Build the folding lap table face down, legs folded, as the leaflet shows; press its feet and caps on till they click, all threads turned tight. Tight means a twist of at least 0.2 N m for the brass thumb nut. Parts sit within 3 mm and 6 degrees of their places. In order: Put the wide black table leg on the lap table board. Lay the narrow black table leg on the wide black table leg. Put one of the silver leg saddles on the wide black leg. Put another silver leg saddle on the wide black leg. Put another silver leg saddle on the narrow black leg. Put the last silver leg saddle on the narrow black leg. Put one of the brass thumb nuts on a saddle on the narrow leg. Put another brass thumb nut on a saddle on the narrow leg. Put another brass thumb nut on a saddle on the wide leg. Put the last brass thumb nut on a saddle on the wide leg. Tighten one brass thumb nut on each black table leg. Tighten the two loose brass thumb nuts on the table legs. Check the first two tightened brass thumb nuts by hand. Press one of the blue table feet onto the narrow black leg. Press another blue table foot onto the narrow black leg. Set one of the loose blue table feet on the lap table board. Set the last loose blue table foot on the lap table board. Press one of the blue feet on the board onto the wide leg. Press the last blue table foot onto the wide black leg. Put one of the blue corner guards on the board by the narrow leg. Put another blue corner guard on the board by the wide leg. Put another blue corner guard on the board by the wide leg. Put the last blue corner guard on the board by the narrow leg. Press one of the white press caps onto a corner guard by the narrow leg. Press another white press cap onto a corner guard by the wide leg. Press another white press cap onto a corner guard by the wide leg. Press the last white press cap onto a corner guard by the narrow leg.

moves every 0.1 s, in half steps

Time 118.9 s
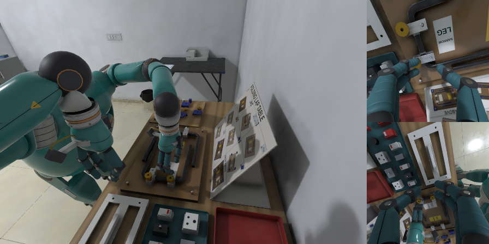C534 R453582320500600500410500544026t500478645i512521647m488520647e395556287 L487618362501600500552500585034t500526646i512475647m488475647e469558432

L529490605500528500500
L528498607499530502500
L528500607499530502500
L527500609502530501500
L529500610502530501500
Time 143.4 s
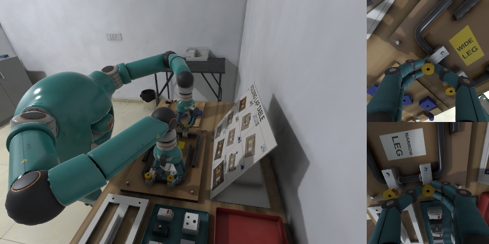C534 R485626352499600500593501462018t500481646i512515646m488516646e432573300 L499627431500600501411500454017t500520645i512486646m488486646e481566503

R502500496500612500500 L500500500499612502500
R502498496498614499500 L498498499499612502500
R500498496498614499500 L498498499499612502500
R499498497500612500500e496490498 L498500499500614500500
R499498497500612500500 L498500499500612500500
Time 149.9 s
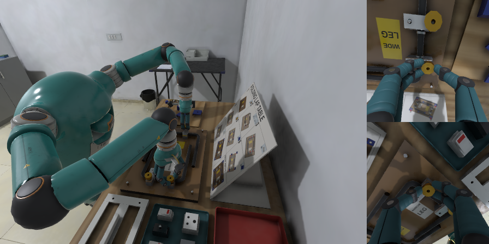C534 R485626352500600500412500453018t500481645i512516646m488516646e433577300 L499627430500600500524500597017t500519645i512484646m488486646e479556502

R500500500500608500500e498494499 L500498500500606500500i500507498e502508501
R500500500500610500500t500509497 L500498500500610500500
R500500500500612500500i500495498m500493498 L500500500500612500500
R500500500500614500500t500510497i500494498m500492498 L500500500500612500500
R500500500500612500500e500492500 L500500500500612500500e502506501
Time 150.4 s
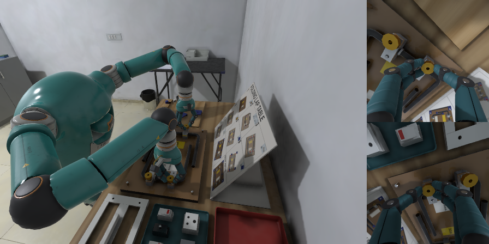C534 R485626352500600500414500551017t500482645i512516646m488516646e432576300 L499627430500600500595500532017t500519645i512484647m488486647e480560502

R500500500500612500500 L500500500499612502500
R500500500502612501500 L500498500499612502500
R500500500502612501500 L500500500500612500500
R502500501500612500500e500494500 L500500500500612500500e502502496
R502500501500612500500 L500500500500612500500
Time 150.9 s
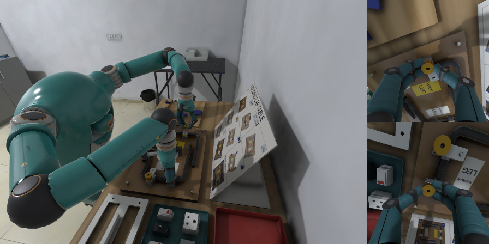C534 R485626352500600500500500600017t500482645i512516646m488516647e432575300 L499627430499600500575501434017t500519645i512484647m488486647e480562502

R502500501500612500500 L500500500500612500500
R502500501500612500500 L500500500500612500500
R502500501500614500500e498492499 L500500500499612502500
R503500499500614500500 L500500500499612502500
R503500499500612500500 L500500500499612502500
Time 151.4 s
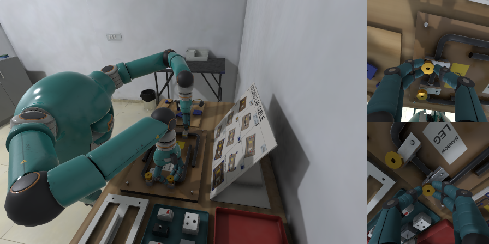C534 R485626352500600500586500551017t500482646i512516646m488516647e432574300 L499627430499600500482500402017t500519645i512484647m488486647e481565503

R503500499500612500500 L500500500500612500500e500504500
R503500499500612500500 L500500500500612500500
R503500499500612500500e498492499 L500498500499612502500
R503500499500612500500 L500500500499612502500
R502500496500614500500 L500500500499610502500
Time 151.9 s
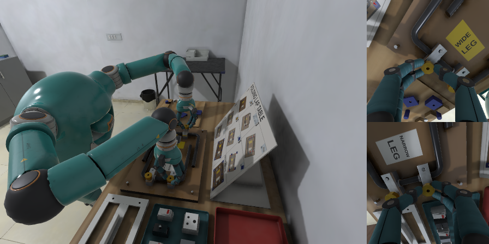C534 R485626352499600500588500452017t500482646i512515646m488515647e432573300 L499627430500600501406500466017t500519645i512484647m488486647e481567503

R502500496500614500500 L500500500499610502500e500504504
R502500496500614500500e496490498 L500498500499612502500
R501500498498612499500 L500498500500614500500
R501500498498612499500 L500500500499612502500
R499500497500612500500 L500500500499610502500
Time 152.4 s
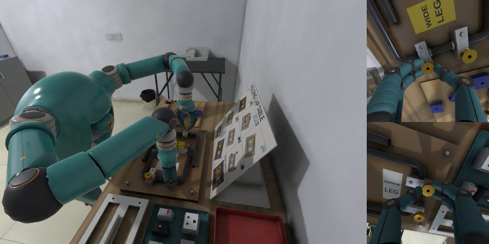C534 R485626352500600500503500400017t500481646i512515646m488515647e432571300 L499627430500600500422499563017t500519645i512484647m488486647e481568503

R499500497500606500500 L500500500499604502500
R499500497500566500500 L500498500500566500500
R499500497500524500500 L500498500500524500500
hold
L500500500500500500500
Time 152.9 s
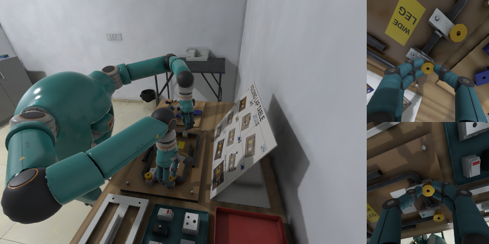C534 R485626352500600500454500411017t500481646i512515646m488515647e432571300 L499627430500600500462500593017t500519645i512484647m488486647e482570503

Rt500508497i500496499m500495498 Lt500493498i500506498m500506498
Rt500503499i500499499m500498499 Lt500498499i500502499m500502499
Rt500499500i500501500m500501500 Lt500501500i500499500m500499500
Rt500498500i500502500m500502500 Lt500502500i500498500m500498500
Rt500497500i500504500m500504500 Lt500503500i500497500m500496500
R500500500t500496500i500505500m500505500 Lt500504500i500496500m500495500
Rt500496499i500505500m500506500 Lt500504500i500494500m500492500
Ri500504500 Lt500501500m500494500
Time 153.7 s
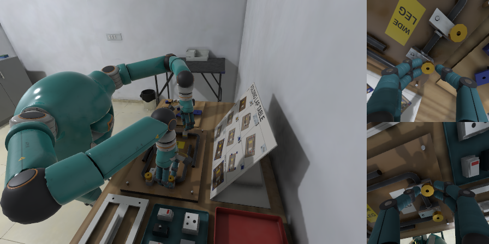C534 R485626352500600500454500411028t500476646i512520646m488521647e432571300 L499627430500600500462500593027t500524645i512479647m488480647e482570503

Rt500499500
Li500499500
R500500500500492500500t500501500 L500500500500492500500
R500500500500450500500i500501501e500494500 L500500500500452500500e499490497
R500500500500406500500 L500500500500406500500t500501500
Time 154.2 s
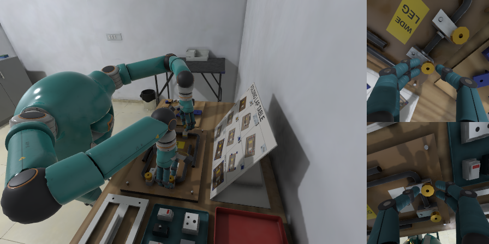C534 R485626352500600500468500405031t500475646i512523646m488523647e432571300 L499627430499600500449499586031t500524645i512476647m488476647e482569503

R500500500500384500500 L500498500501384498500
R500500500500380500500 L500500500501380498500
R500500500500380500500e500502500 L500500500501380498500e499490502
R500500500500380500500 L500500500500380500500
R500500500500380500500 L500500500500380500500
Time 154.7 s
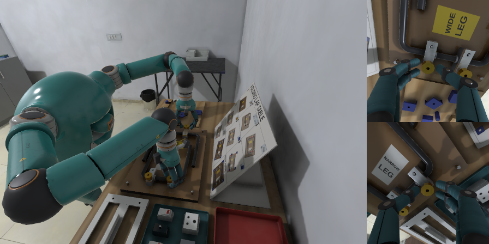C534 R485626352500600500570500428031t500475645i512524647m488523647e432572300 L499626430500600500400500494032t500525645i512476647m488476647e481567503

R500500500500380500500 L500500500500380500500e500490500
R500500500501378498500 L500498500501380498500
R500500500501378498500 L500498500501380498500
R500502500500380500500e500502500 L500502500500380500500e498490495
R502500501500378500500 L500500500500378500500
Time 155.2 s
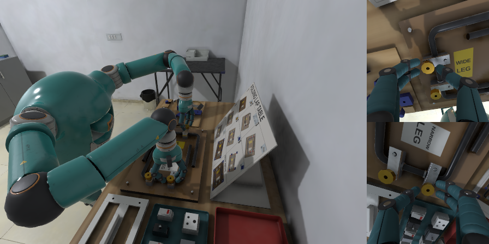C534 R485627352500600500595500531031t500475645i512524647m488523647e432574300 L499627430499600500462500408032t500525645i512476647m488476647e481565503

R500500500500378500500 L500500500501380498500
R500500500498378499500e502504501 L500500500501380498500
R500500500500380500500 L500500500500380500500e498490499
R500500500500380500500 L500500500500380500500
R500500500500380500500 L500498500500380500500
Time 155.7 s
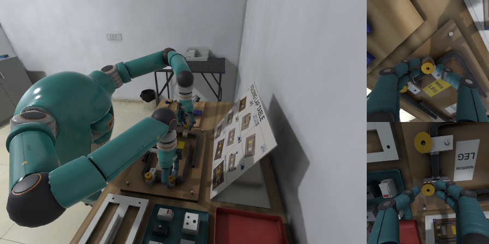C534 R485626352500600500513500599031t500475645i512524647m488523647e432575300 L499626430500600500566500425032t500525645i512476647m488476647e480562503

R500502500500378500500 L500500500500380500500e497484497
R500500500500378500500e500498500 L500500500501380498500
R500500500501380498500 L500500500503380499500
R500498500501380498500 L500500500500380500500
R500500500500378500500 L500500500500378500500
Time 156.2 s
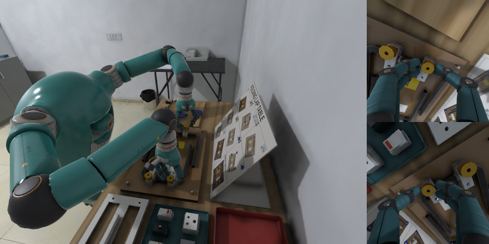C534 R485627352500600500416500555031t500475645i512524647m488523647e432576300 L499626430500600500597500526032t500525645i512476647m488476647e480559502

R500500500498378499500e502502501 L500500500500380500500
R500502500498380499500 L501500498500380500500e497486497
R500500500500380500500 L500498500501380498500
R500500500500388500500 L500498500501388498500
R500502500500428500500 L500502500500428500500
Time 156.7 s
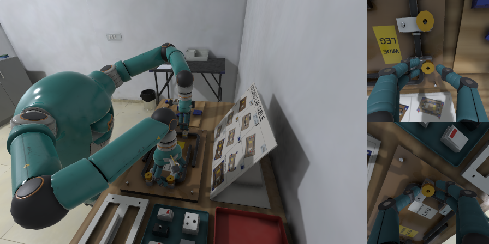C534 R485627352500600500413500450031t500475645i512524647m488523647e433577300 L499626430500600501521499598032t500525645i512476647m488476647e479556501

R500500500
R500500500500496500500 L500500500
L500500500500500500500
hold
Rt500504500i500495500m500495500 L500500500t500496500i500505500m500505500
Rt500505500i500494500 Lt500495500i500506500
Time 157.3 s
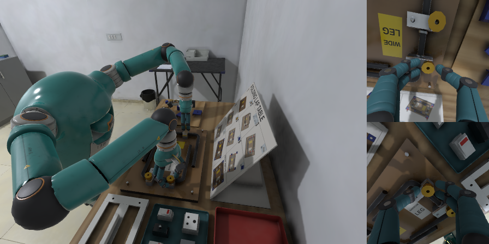C534 R485627352500600500420500441028t500477645i512522647m488521647e433577300 L499626430500600500509500600028t500523645i512478647m488478647e479556501

Rt500505500i500494500m500495500 Lm500505500
Rt500505500i500494500m500495500 Lt500498500i500506500m500506500
Rt500499500i500494500m500495500 Lt500501500i500506500m500505500
Rt500499500i500494500m500499500 Lt500501500i500506500m500506500
Rt500501499i500498499m500498499 Li500501500m500506500
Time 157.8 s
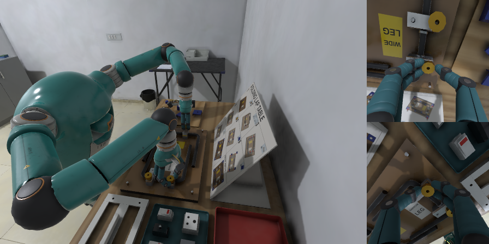C534 R485627352500600500420500441021t500478646i512515648m488517647e433577300 L499626430500600500510500600021t500523646i512485647m488485647e479556501

Rt500507498i500498498m500497498 Lt500496499i500502499m500502499
Rt500510497i500496498m500494498 Lt500491498i500505498m500503498
Ri500495498 Lt500491497m500504497
R500498500500508500500 L500500500500508500500i500506498
R500498500500546500500t500507498 L500500500500546500500i500507498m500506498
R500500500500586500500e498492499 L500500500500586500500t500493498e500502500
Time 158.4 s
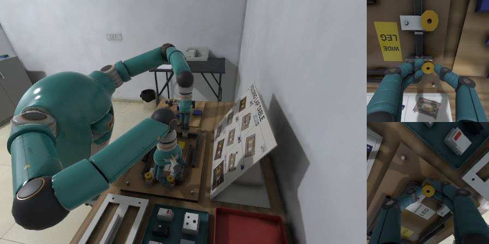C534 R485627352500600500408500461018t500481645i512515647m488517647e433577300 L499627430500600500532500595019t500521645i512485647m488485646e479557501

R500500500500608500500 L500500500499608502500
R500498500500612500500 L500500500499612502500
R500500500500612500500t500508497i500494498m500493498 L500500500500612500500t500491497i500507497
R500500500500612500500t500509497m500492497 L500500500500612500500i500508497m500506498
R500498500500612500500t500510496i500493497m500491497e498492499 L500500500500612500500t500490497i500509497m500507498e502508501
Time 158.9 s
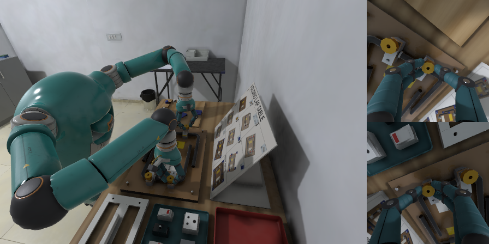C534 R485627352500600500419500559017t500481645i512515647m488517647e432577300 L499627430500600500598500521018t500521645i512485647m488485646e480560502

R500498500500612500500 L500500500500612500500
R502498501500612500500 L500500500500612500500
R502498501500614500500t500509497 L500500500499612502500
R502498501500614500500e500492500 L502500501499612502500i500510496e501504503
R502498501500612500500 L502500501500612500500
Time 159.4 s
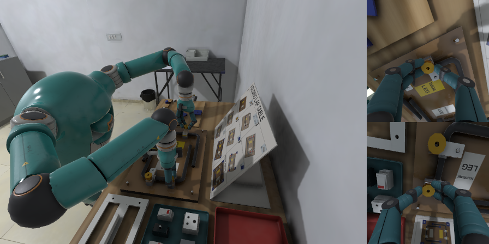C534 R485627352500600500510500600017t500481645i512515646m488516647e432575300 L499626430499600500568501427018t500520645i512485647m488485647e480562502

R502498501500612500500 L500500500500612500500
R502498501500612500500 L500500500499612502500m500508497
R501498498500612500500e498492499 L500500500499612502500
R501498498500612500500 L500500500500612500500e501502498
R501498498500614500500 L500500500500612500500
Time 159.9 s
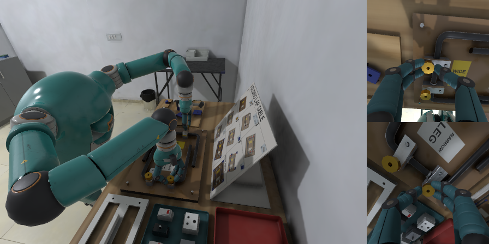C534 R485627352499600500590501543017t500481645i512514646m488516647e432574300 L499626431500600501472501404018t500520645i512485647m488485647e481564503

R503498499500614500500 L501500498499612502500
R501498498500612500500 L500500500499612502500t500491497i500508497m500506498
R501498498500612500500 L500500500499612502500t500490497i500509497m500507498
R501498498500614500500e498490499 L500500500499612502500e500504500
R501498498500612500500 L500500500499612502500
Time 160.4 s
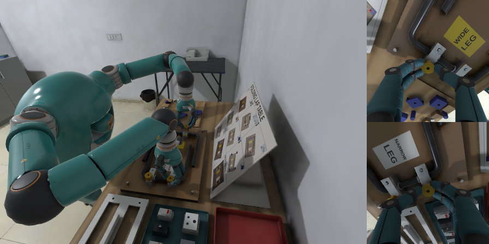C534 R485627352500600500582501443017t500481645i512514646m488516646e432573300 L499627431499600501403500475018t500520645i512485647m488485647e481567503

R501498498498612499500 L500500500498612499500m500507497
R501498498500614500500 L498500499500612500500
R499498497500614500500 L498500499499612502500e502502496
R499498497500612500500e496490498 L500500500499612502500t500492497i500508497m500506498
R501498498500612500500 L500498500500612500500t500491497i500509497m500507498
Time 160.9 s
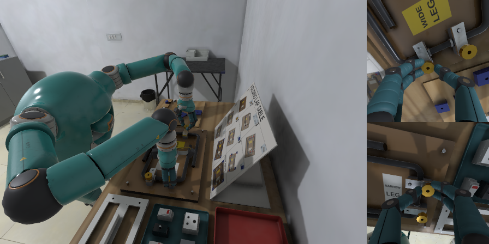C534 R485627352500600500493500400017t500481646i512514646m488516646e432572300 L499626430500600500429500571018t500520646i512485647m488485647e481568503

R501498498500606500500 L498500499500604500500
R498498499500566500500 L498500499500566500500t500492497
R498498499500524500500 Lt500493498i500508497m500506498
Lt500492497
Lt500493498i500507497m500505498
Rt500508497i500496499m500495498 Lt500495498i500505498m500504498
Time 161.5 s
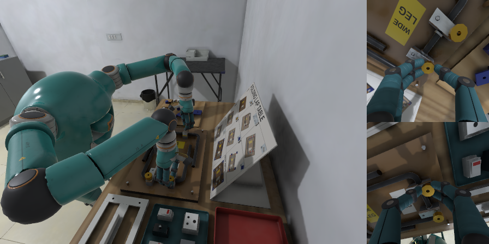C534 R485627352500600500454500411018t500480646i512514646m488516647e432571300 L499627430500600500462500592020t500521646i512484647m488484647e482569503

Rt500503499i500499499m500498499 Lt500498500i500502500m500501500
Rt500499500i500501500m500501500 Lt500501500i500499500m500499500
Rt500498500i500502500m500502500 Lt500502500i500498500m500498500
Rt500497500i500503500m500503500 Lt500503500i500497500m500497500
Rt500496500i500504500m500504500 Lt500504500i500496500m500496500
Rt500496500i500507500m500506500 Lt500504500i500493500m500493500
Rt500498500 Lt500501500
Rm500503500 Li500497500m500496500
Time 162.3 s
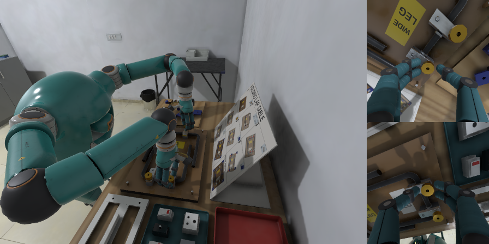C534 R485627352500600500454500411030t500475646i512521646m488522647e431571300 L499626430500600500462500592031t500526646i512477647m488478647e482569503

Lm500499500
R500500500500492500500 L502500501500492500500
R500500500500450500500 L502500501500452500500
R500500500500406500500e500498500 L500500500500406500500
R502500501500384500500 L500500500500384500500
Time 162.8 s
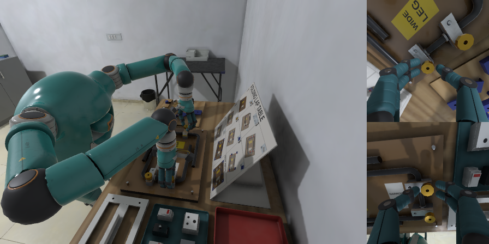C534 R485627352500600500488500401031t500475646i512523646m488523647e432572300 L499627430500600500432500574032t500525646i512477647m488476647e481569503

R502500501498380499500 L500500500501380498500e499486497
R500502500500380500500 L500500500501380498500
R500500500500378500500 L500498500500380500500
R500500500500378500500 L500500500500380500500
R500500500500378500500e500500500 L500500500501380498500
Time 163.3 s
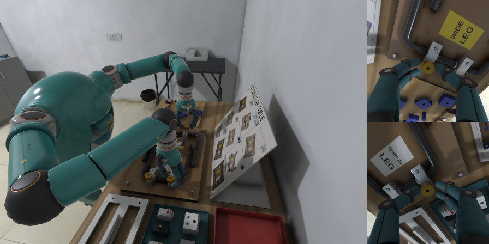C534 R485627352500600500584500446031t500475646i512523646m488523647e432573300 L499627430500600500404500472032t500525646i512477647m488476647e481567503

R500500500500380500500 L500500500501380498500
R500500500500380500500 L500500500500380500500e496484498
R500502500500380500500 L500502500500380500500
R500500500500378500500 L500498500501380498500
R500500500500378500500e500500500 L500500500501380498500
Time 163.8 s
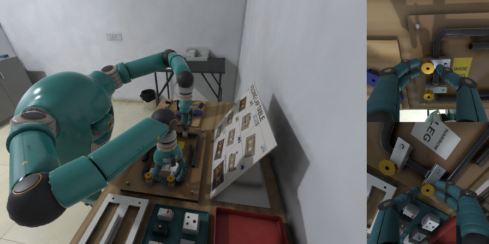C534 R485627352500600500585500552031t500475646i512523646m488523647e432575300 L499627430500600500482500402032t500525646i512477647m488476647e481564503

R500500500500378500500 L500500500500380500500
R500500500500380500500 L500500500500380500500
R500500500500380500500 L500500500501380498500e498490499
R500500500500378500500 L500500500501380498500
R500500500500380500500e500498500 L500500500500380500500
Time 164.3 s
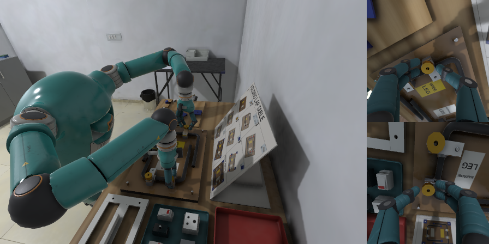C534 R485627352500600500490500600031t500475646i512523646m488523647e432576300 L499627430500600500581500441032t500525646i512477647m488476647e480562503

R500500500500380500500 L500500500500378500500e498486495
R500498500500380500500 L500500500501380498500
R500500500500378500500 L500500500501380498500
R500500500500378500500e500502500 L500500500500380500500
R500502500500380500500 L500500500500380500500
